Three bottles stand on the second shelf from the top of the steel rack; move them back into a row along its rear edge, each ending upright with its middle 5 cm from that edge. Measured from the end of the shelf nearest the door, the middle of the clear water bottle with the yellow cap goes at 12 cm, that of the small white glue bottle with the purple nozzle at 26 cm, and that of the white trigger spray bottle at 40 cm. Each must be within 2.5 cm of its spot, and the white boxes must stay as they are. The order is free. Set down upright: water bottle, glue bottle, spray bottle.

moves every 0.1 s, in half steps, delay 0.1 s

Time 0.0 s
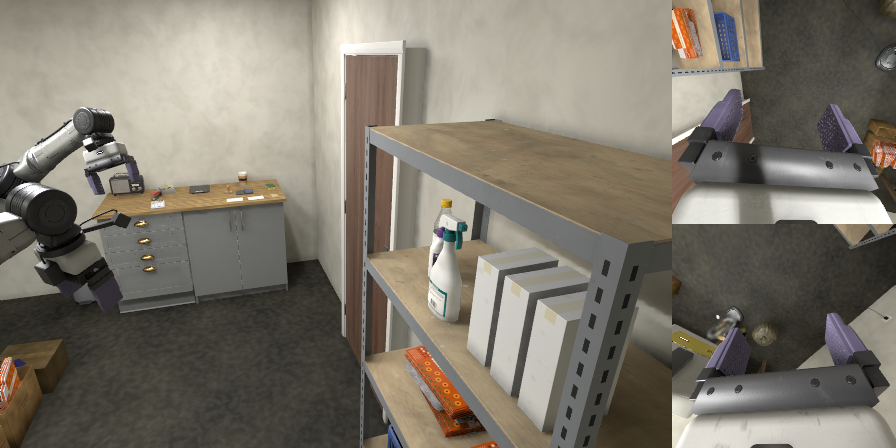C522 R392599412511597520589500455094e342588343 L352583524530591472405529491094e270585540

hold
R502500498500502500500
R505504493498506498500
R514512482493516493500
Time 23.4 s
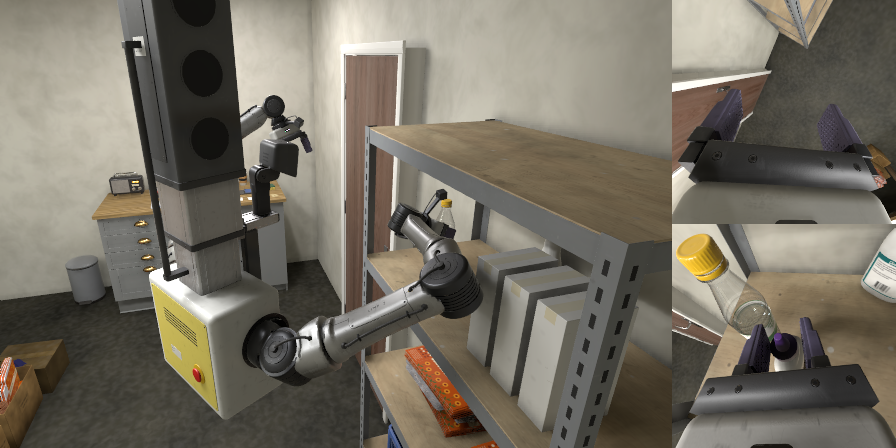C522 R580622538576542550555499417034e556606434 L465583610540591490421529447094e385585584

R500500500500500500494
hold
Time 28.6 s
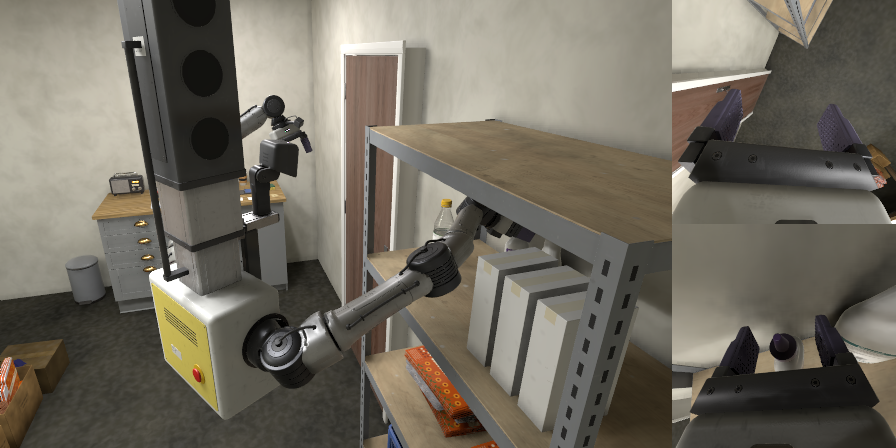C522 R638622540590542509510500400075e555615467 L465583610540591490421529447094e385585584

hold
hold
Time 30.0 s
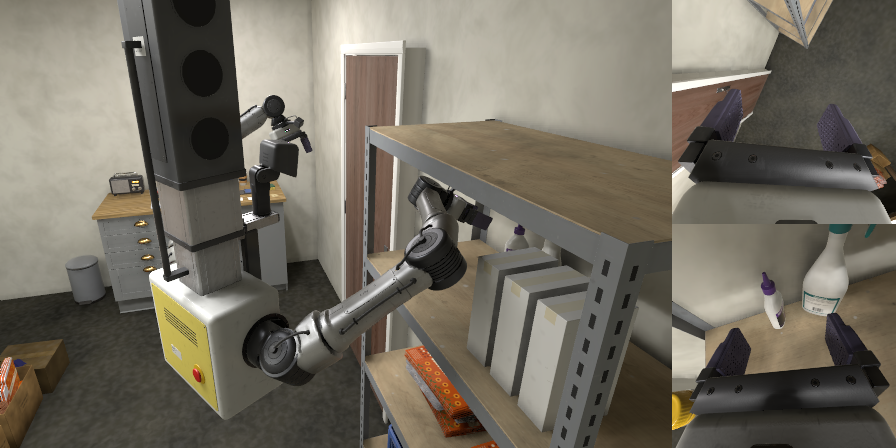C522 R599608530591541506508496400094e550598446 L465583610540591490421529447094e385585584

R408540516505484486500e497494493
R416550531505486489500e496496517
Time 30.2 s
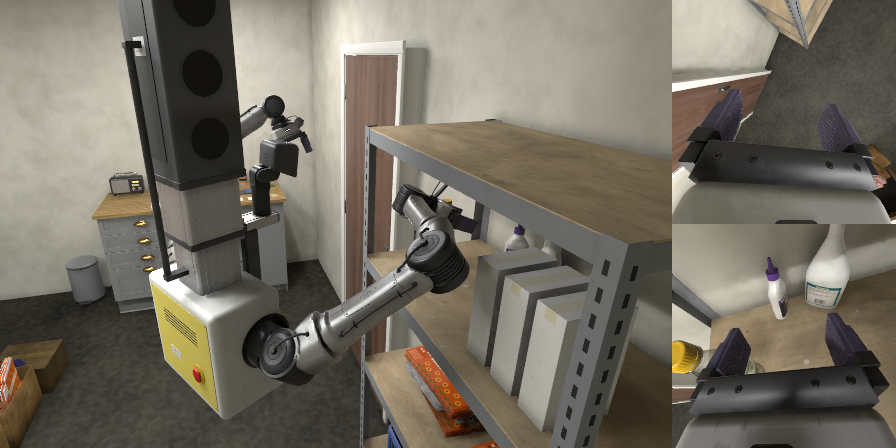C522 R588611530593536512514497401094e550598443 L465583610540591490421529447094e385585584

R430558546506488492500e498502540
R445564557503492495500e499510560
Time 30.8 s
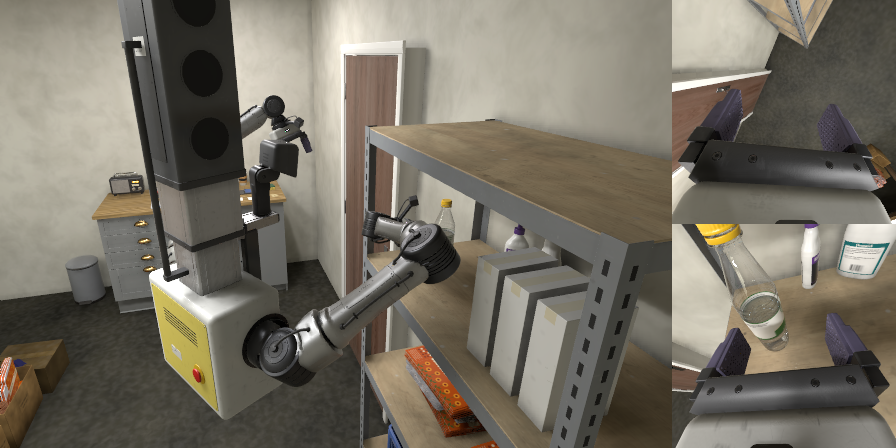C522 R570629545593529522524500403094e549600457 L465583610540591490421529447094e385585584

R496528534
R497512518499500502500
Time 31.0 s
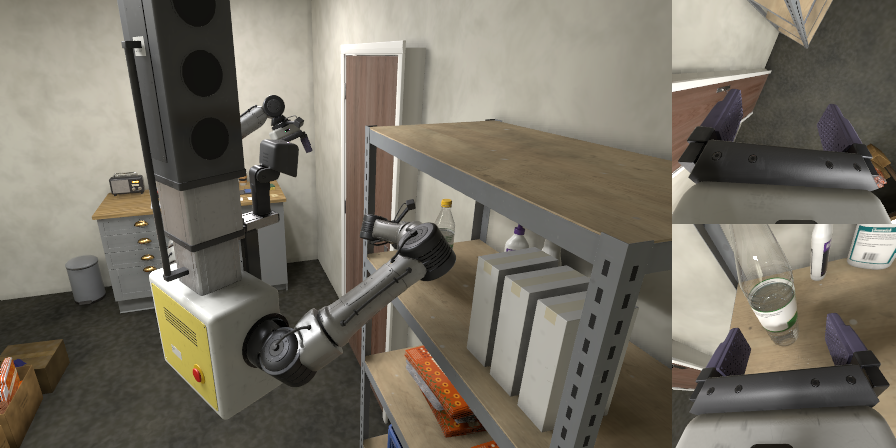C522 R569633550593530522523500403094e549602463 L465582610540591490421529447094e385585584

hold
hold
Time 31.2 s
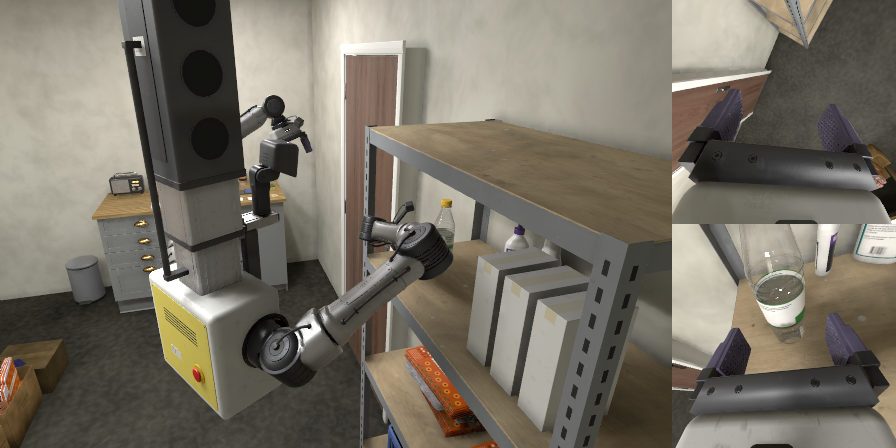C522 R569635552593530522523500403094e548602466 L465583610540591490421529447094e385585584

hold
R527500504
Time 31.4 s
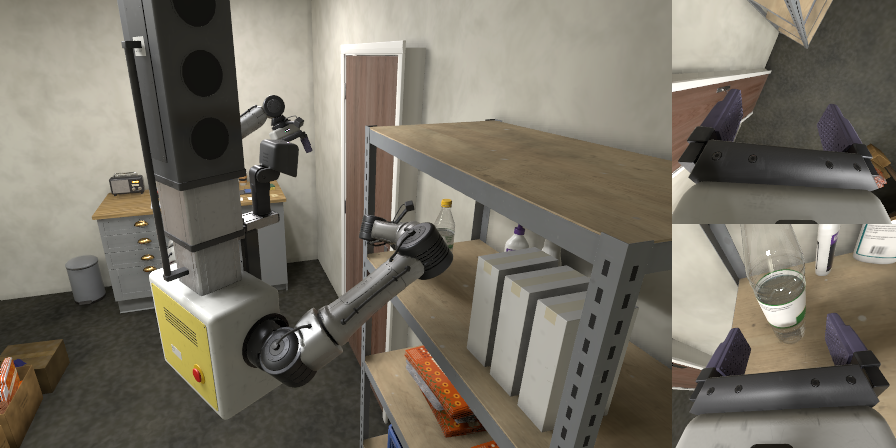C522 R569634552593531522523500403094e548602466 L465583610540591490421529447094e385585584

R554500511
R564500514
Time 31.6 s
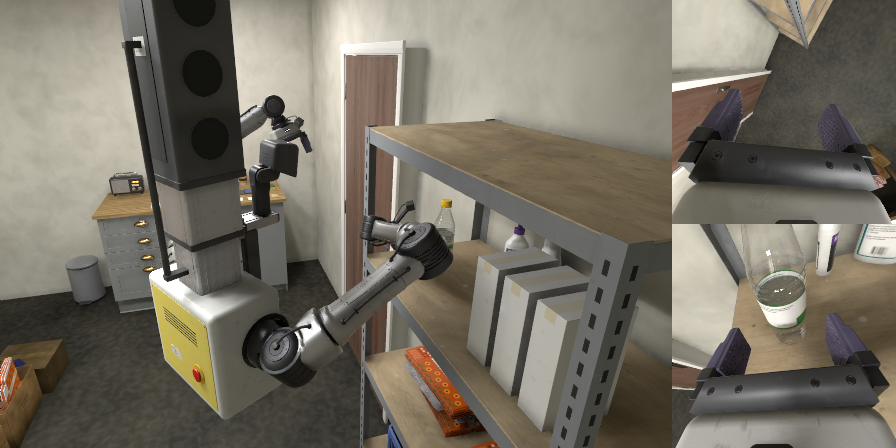C522 R570634553593531522523500403094e549603466 L465583610540591490421529447094e385585584

R558498514
R549500510
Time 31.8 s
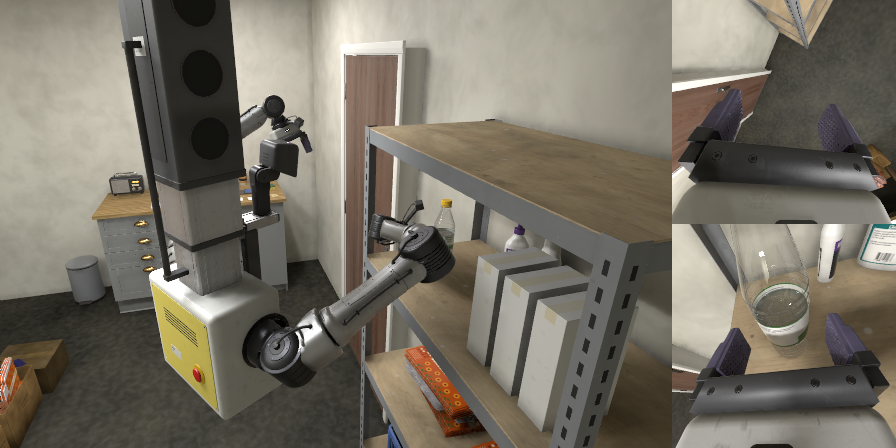C522 R578635554593531522523500403094e550605466 L465583610540591490421529447094e385585584

R537500507
R519500504
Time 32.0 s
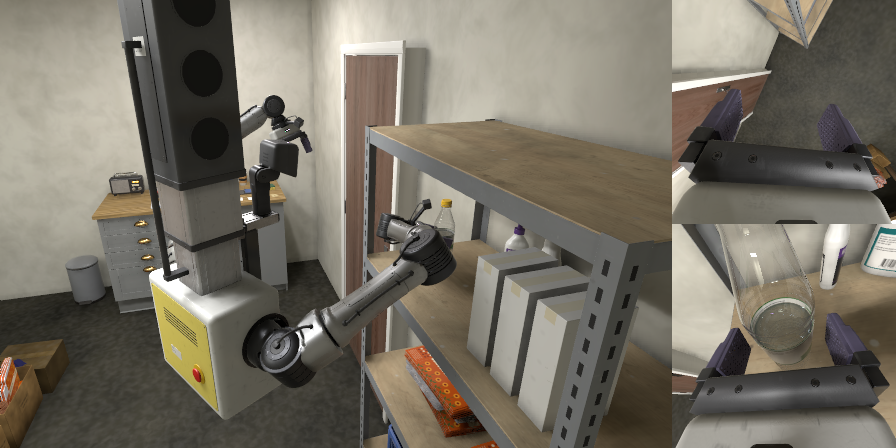C522 R583635556593531522523500403094e551607466 L465583610540591490421529447094e385585584

hold
R500500500
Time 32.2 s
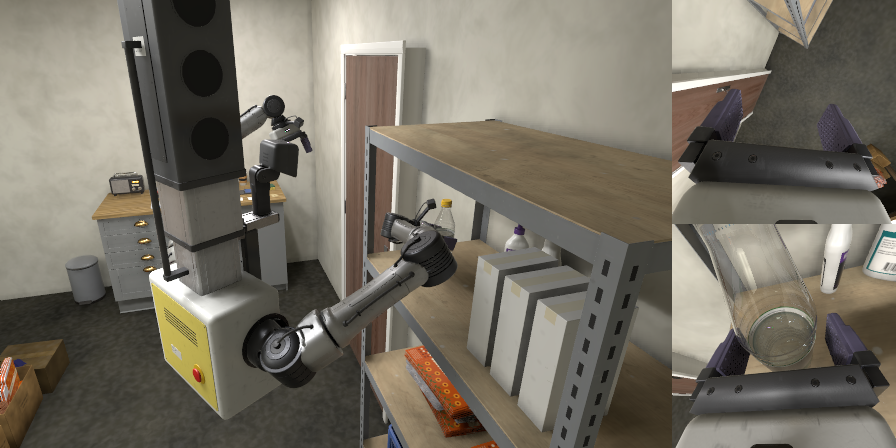C522 R586634556593531522523500403094e551607466 L465583610540591490421529447094e385585584

hold
R500500500500500500494
Re496494499
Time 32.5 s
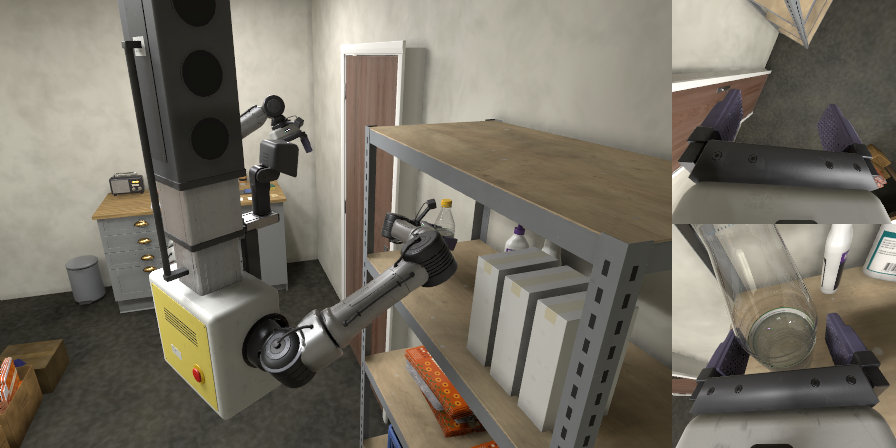C522 R586634556593531522523500403094e551607466 L465583610540591490421529447094e385585584

hold
hold
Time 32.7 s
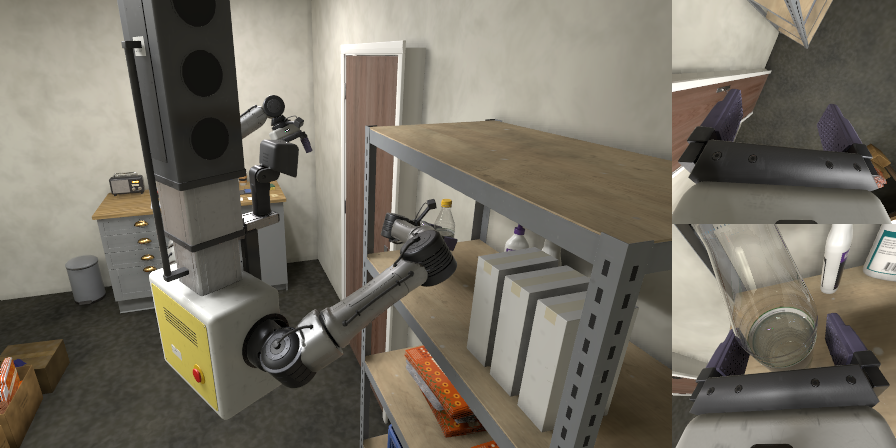C522 R586635556593531522523500403094e551607466 L465583610540591490421529447094e385585584

hold
R500498500500500500494
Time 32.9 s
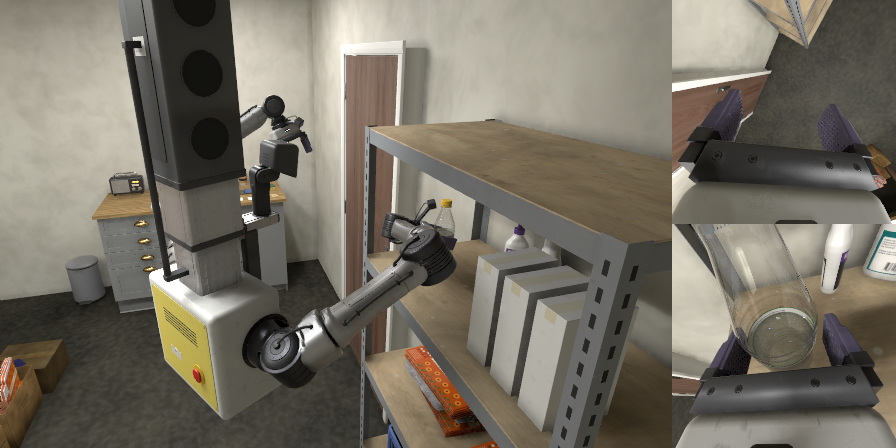C522 R586635556593531522523500403088e551607466 L465583610540591490421529447094e385585584

hold
R500500500500500500494
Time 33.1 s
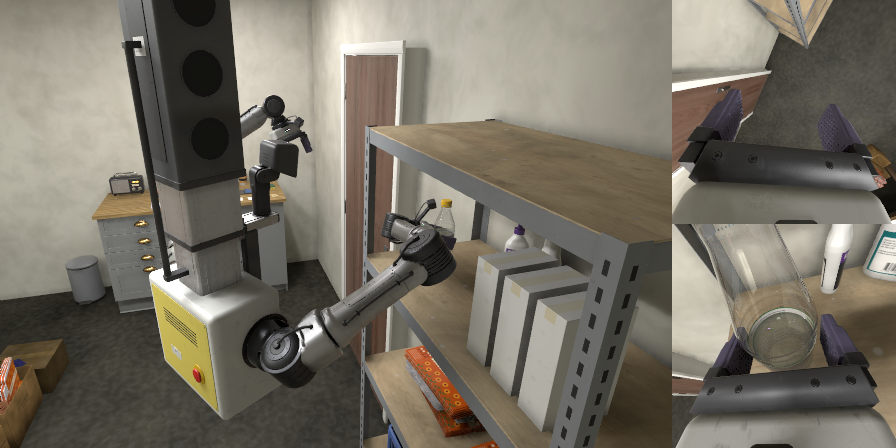C522 R586634556593531522523500403082e551607466 L465583610540591490421529447094e385585584

hold
R500500500500500500494
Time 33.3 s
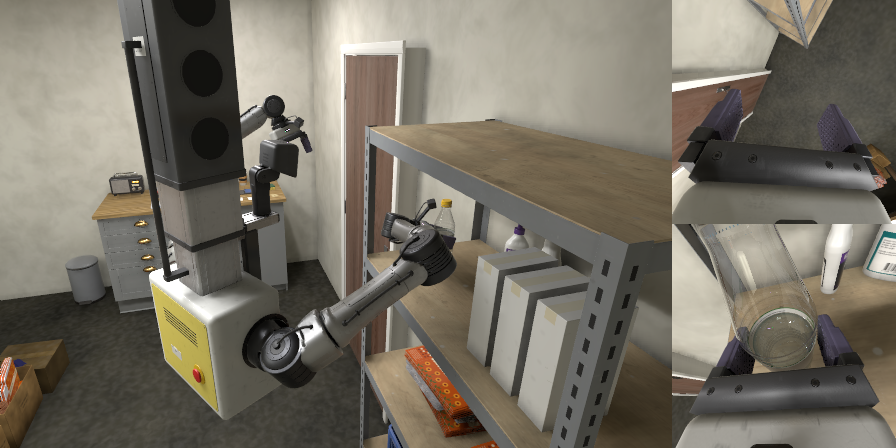C522 R586634556593531522523500403076e551606466 L465583610540591490421529447094e385585584

hold
R500500500500500500494
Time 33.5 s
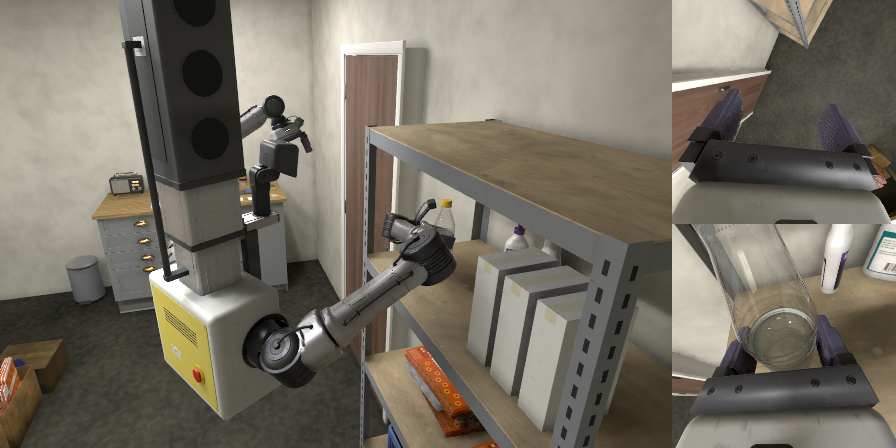C522 R586634556593531522523500403070e551607466 L465583610540591490421529447094e385585584

hold
R500500500500500500494
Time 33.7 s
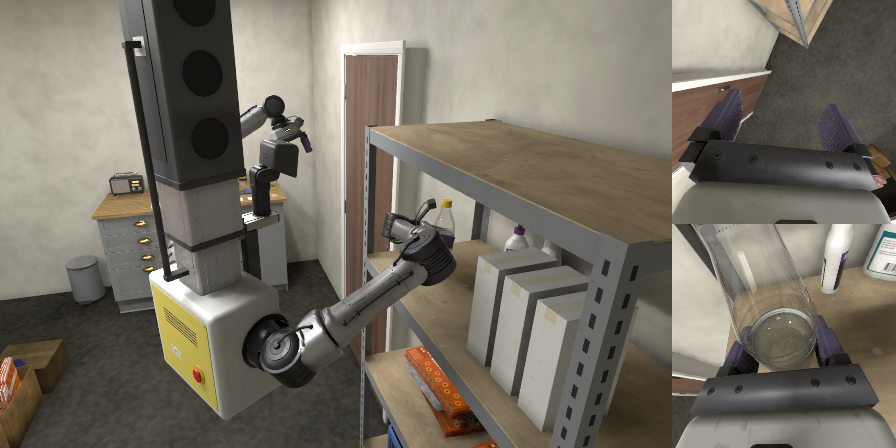C522 R586634556593531522523500403064e551607466 L465583610540591490421529447094e385585584

hold
hold
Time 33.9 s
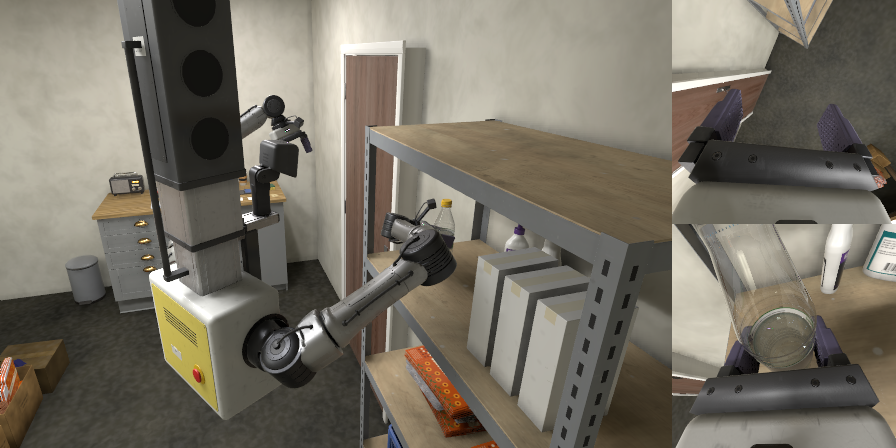C522 R586634556593531522523500403061e551607466 L465583610540591490421529447094e385585584

R500500500500500500494
R500494500
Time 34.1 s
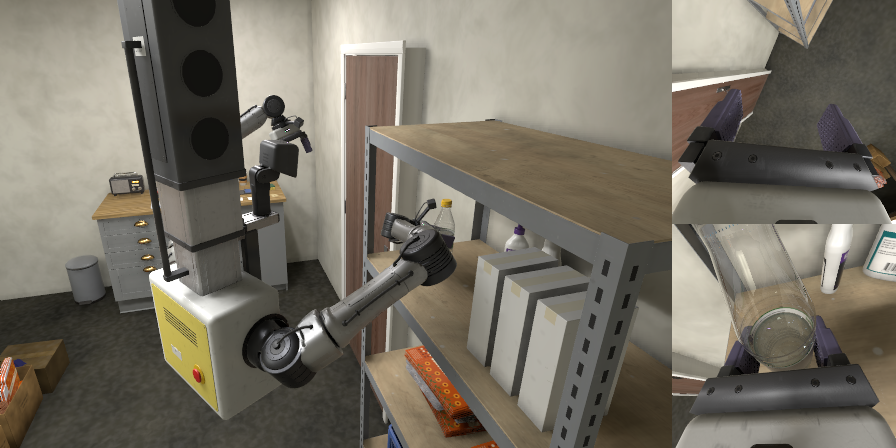C522 R586634556593531522523500403060e551607466 L465583610540591490421529447094e385585584

R500486500
R500472500
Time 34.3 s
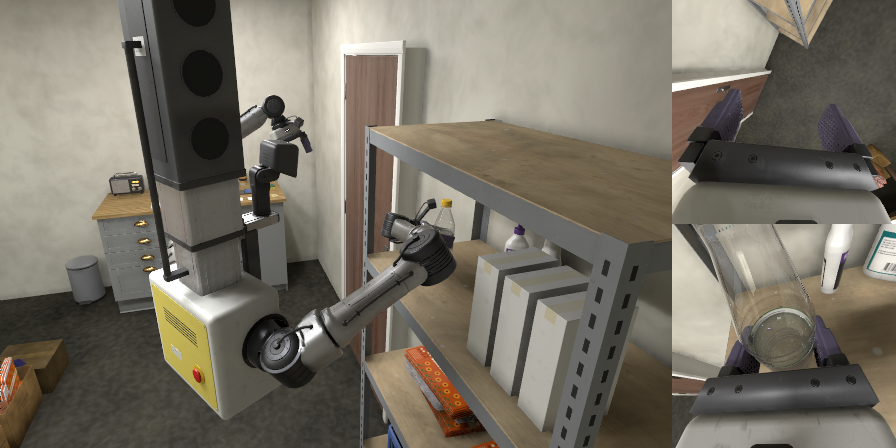C522 R586634556593531522523500403061e551607466 L465583610540591490421529447094e385585584

R500466500
R500476500
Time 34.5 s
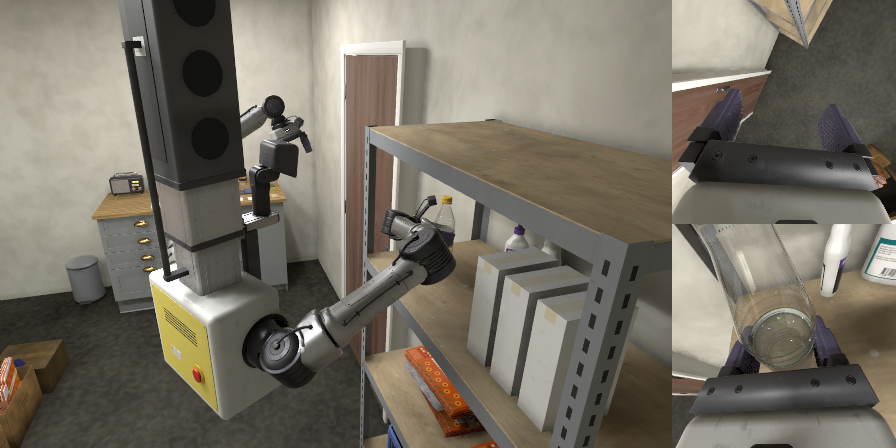C522 R586631556593531522523500403061e550606465 L465583610540591490421529447094e385585584

hold
hold
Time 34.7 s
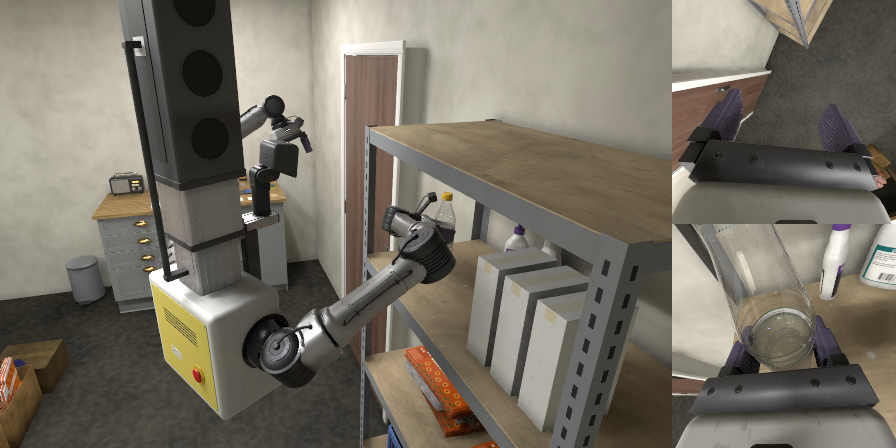C522 R586629556593531522523500403061e550605465 L465583610540591490421529447094e385585584

R519498508500496500500
R541498519500494500500
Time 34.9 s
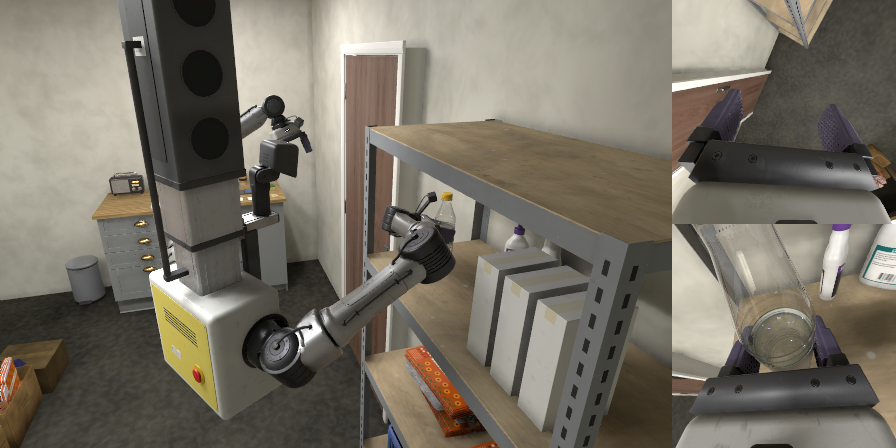C522 R586629556592531522524500403061e550605465 L465583610540591490421529447094e385585584

R565498529500492500500
R579498537501490498500e505522521
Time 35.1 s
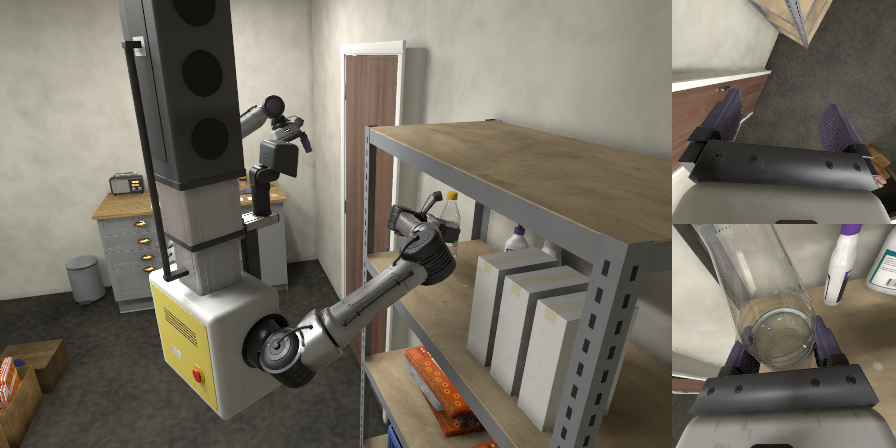C522 R591629559592531525526500403061e551606466 L465583610540591490421529447094e385585584

R591498540501488498500e504526525
R593498542500486500500e504532532
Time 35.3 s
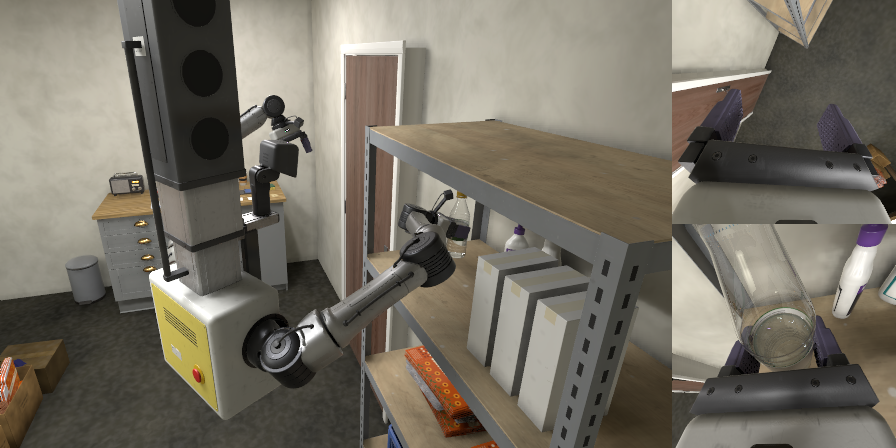C522 R600629563591531528530500404061e551609468 L465583609540591490421529447094e385585584

R588500538500486500500e503536534
R581498535501484498500e500536534
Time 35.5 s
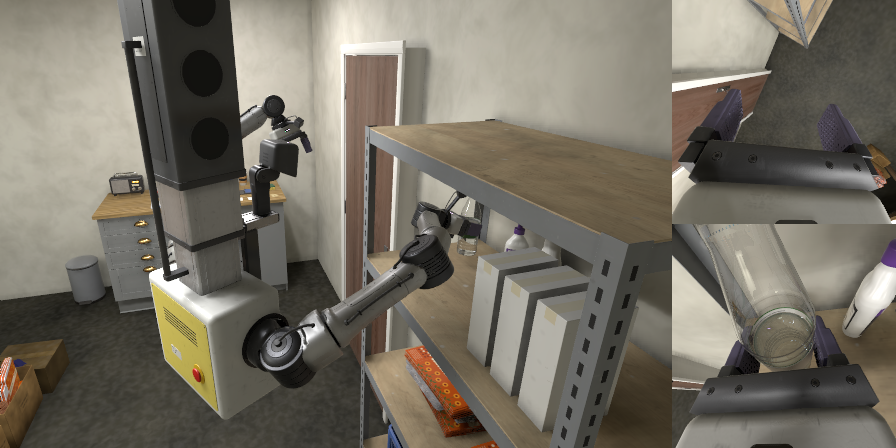C522 R611629567589531533534500406061e552612472 L465583610540591490421529447094e385585584

R570502530501482498500e500534532
R560506523501482498500
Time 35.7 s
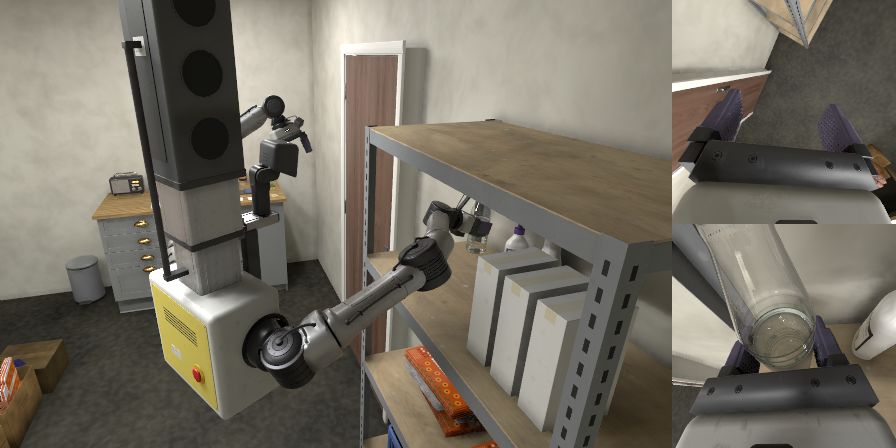C522 R619629571587531538540500408061e552616476 L465583610540591490421529447094e385585584

R542514517500486500500
R526520511500492500500
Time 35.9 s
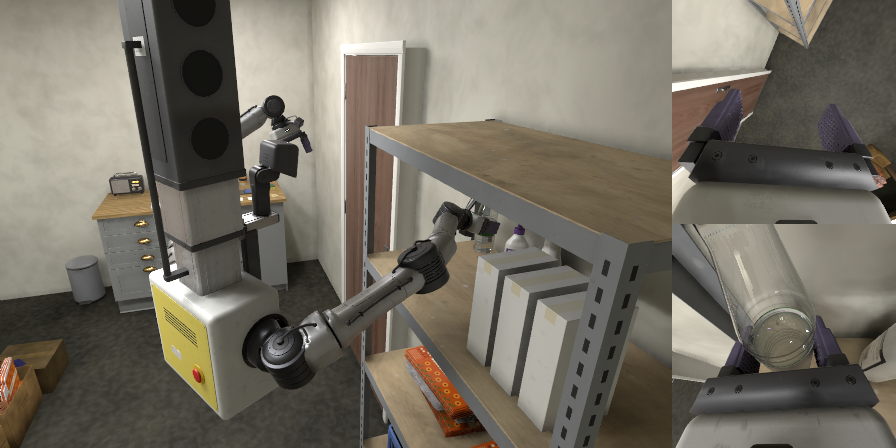C522 R625630573585531543545500411061e552620479 L465583610540591490421529447094e385585584

R511520505
R503516502
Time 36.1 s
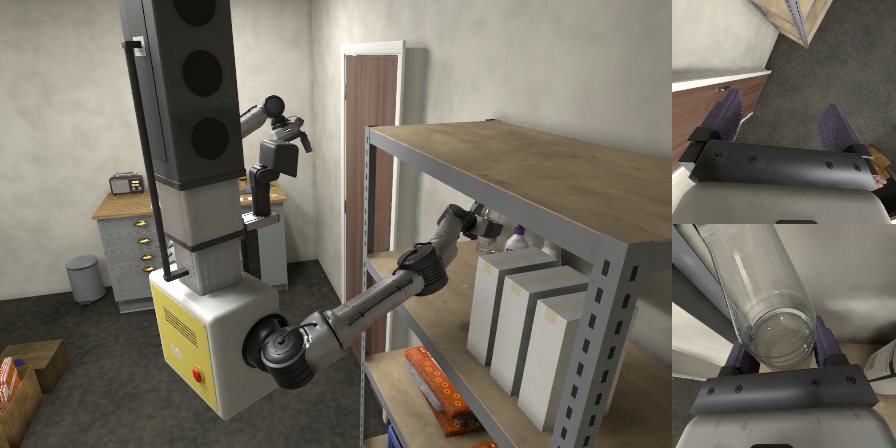C522 R627633574584531545547500412061e552622480 L465583610540591490421529447094e385585584

R500508500500498500500
hold
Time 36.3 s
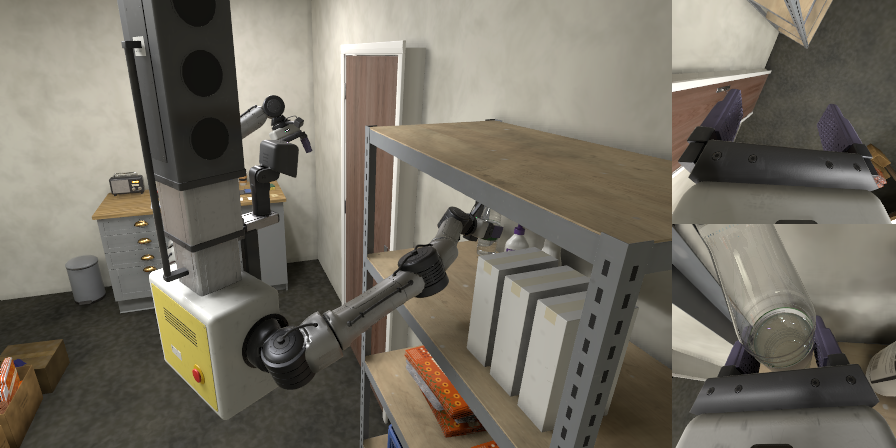C522 R627634574584531545548500412061e552623480 L465583609540591490421529447094e385585584

hold
R502502501500500500533
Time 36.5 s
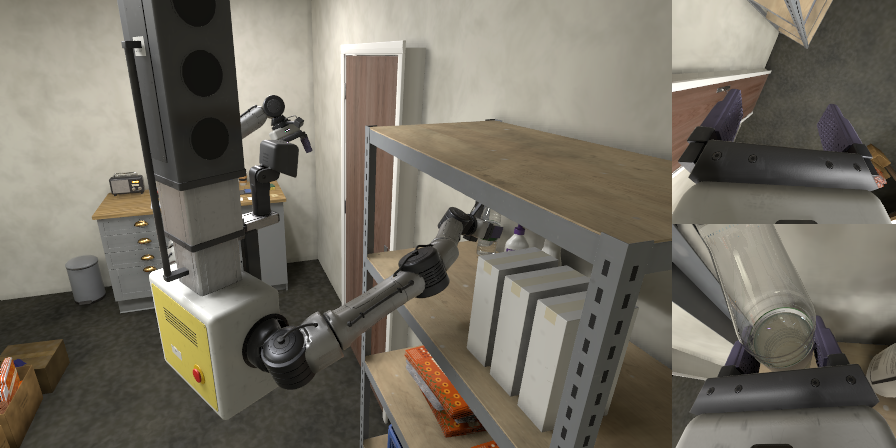C522 R627634574583531546548500412061e552623480 L465583610540591490421529447094e385585584

hold
R500502500
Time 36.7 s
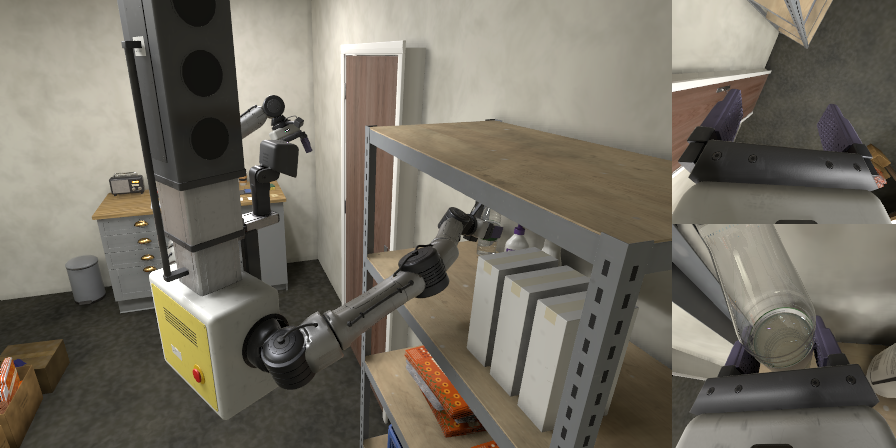C522 R627634574583531546548500412061e552623480 L465583610540591490421529447094e385585584

hold
hold
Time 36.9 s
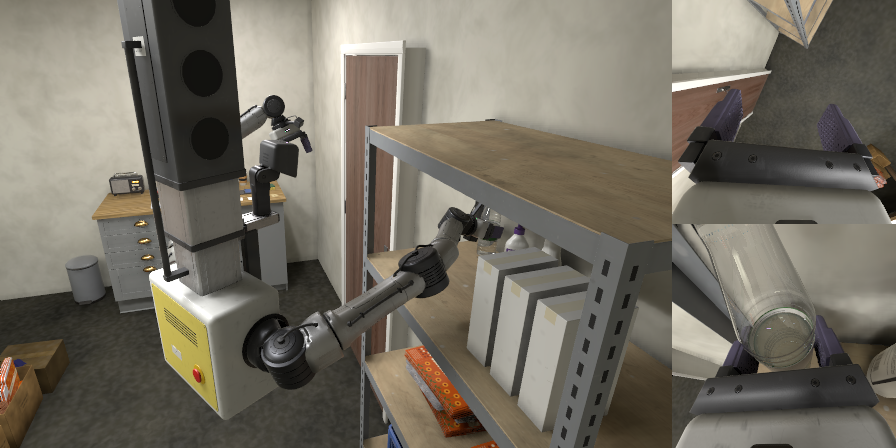C522 R627635574583531546548500412069e552624480 L465583610540591490421529447094e385585584

hold
hold
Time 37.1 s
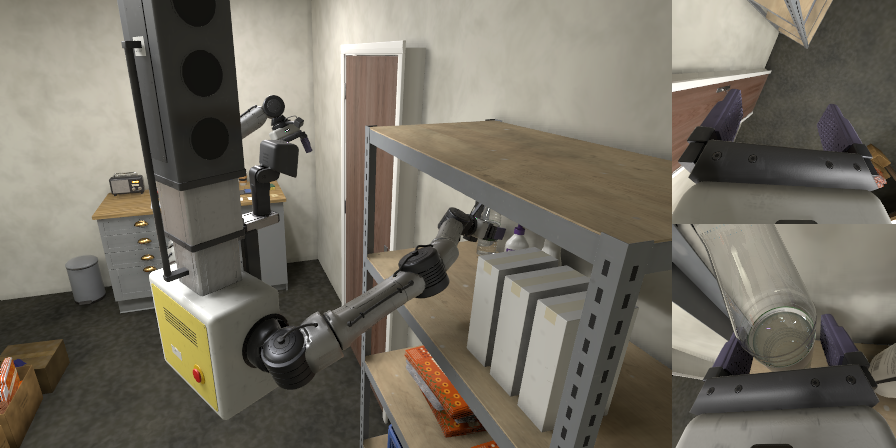C522 R627635574583531546548500412087e552624480 L465583610540591490421529447094e385585584

hold
R497500498
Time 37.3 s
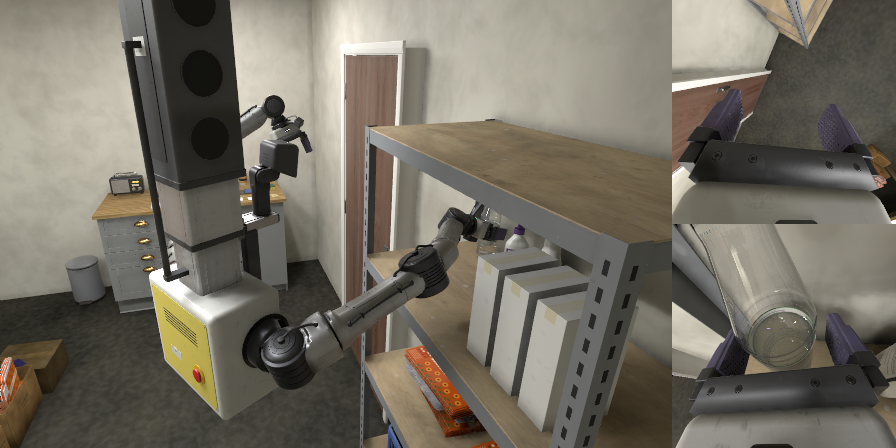C522 R627635574583531546548500412094e552624480 L465583610540591490421529447094e385585584

R478498489
R455496478
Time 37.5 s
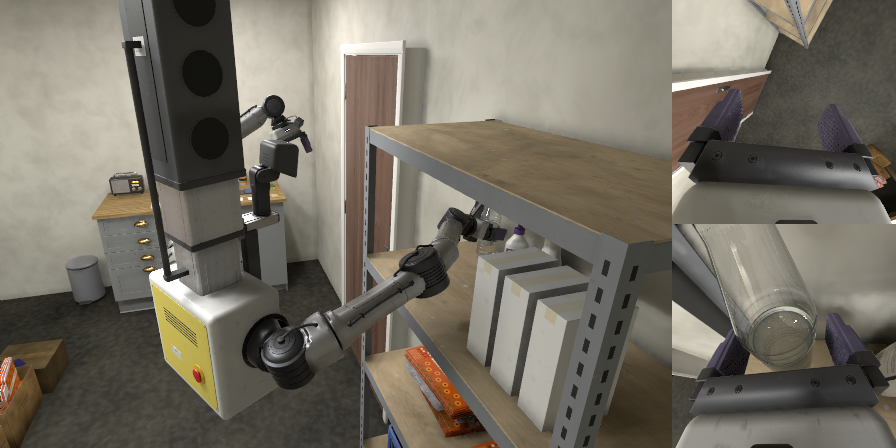C522 R626635574583531546548500412094e552623480 L465582610540591490421529447094e385585584

R428494471500502500500
R409494470e508458444
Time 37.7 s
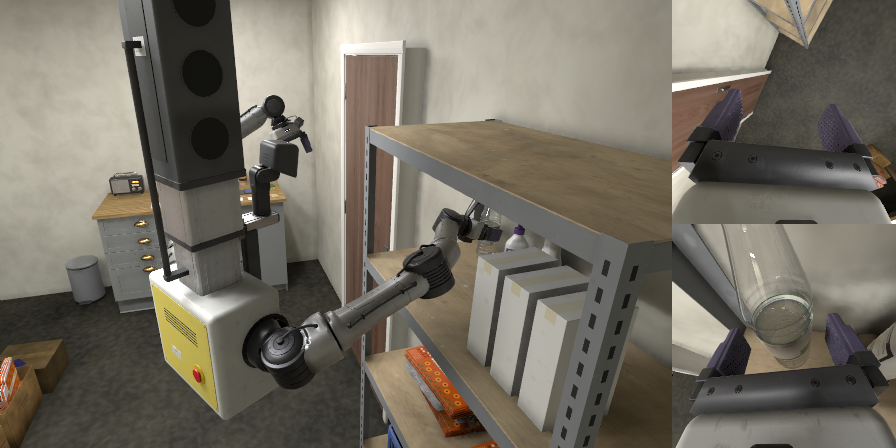C522 R620634571584531546548500412094e554621475 L465583610540591490421529447094e385585584

R395494475500502500500e500458456
R392494482500504500500e494464471
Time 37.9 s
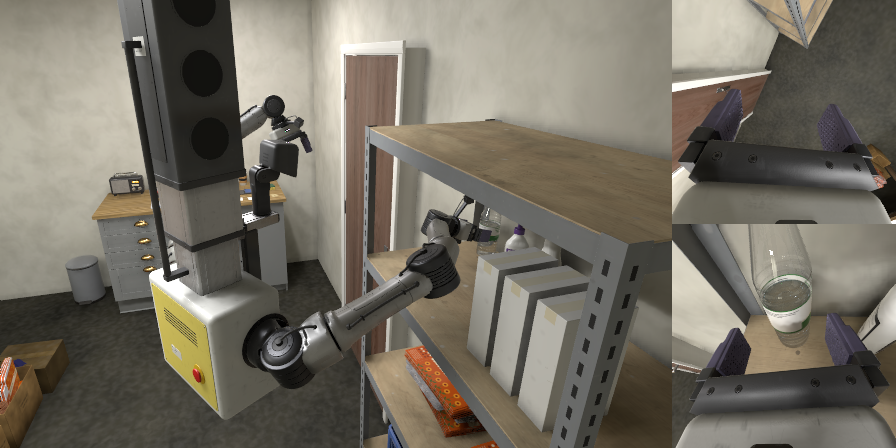C522 R610633568584530545547500412094e555617468 L465582610540591490421529447094e385585584

R395494489499506502500e489470492
R403492495499506502500e484472501
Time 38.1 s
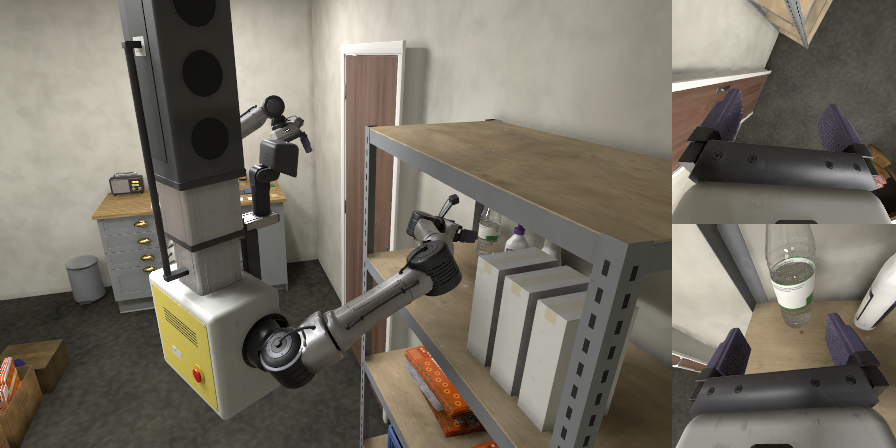C522 R598633566585530544546500411094e555613465 L465583610540591490421529447094e385585584

R415494499e484476508
R428498501500504500500
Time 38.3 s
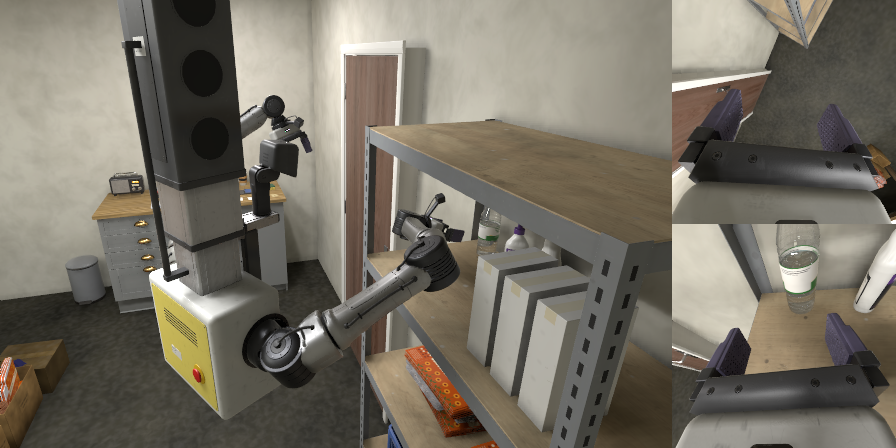C522 R588632566585531542544500410094e553610465 L465583610540591490421529447094e385585584

R457498502
R484500501
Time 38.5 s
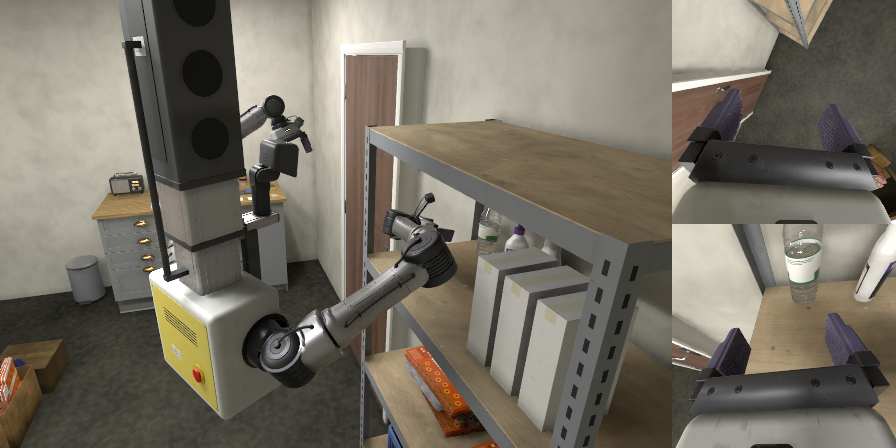C522 R582632566586530541543500410094e552608466 L465582610540591490421529447094e385585584

hold
R500500500
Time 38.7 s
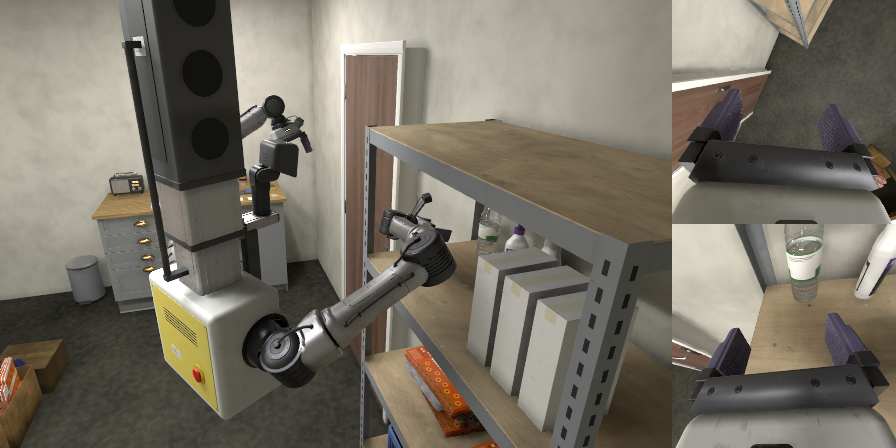C522 R581632566586530541543500410094e551607466 L465583610540591490421529447094e385585584

hold
hold
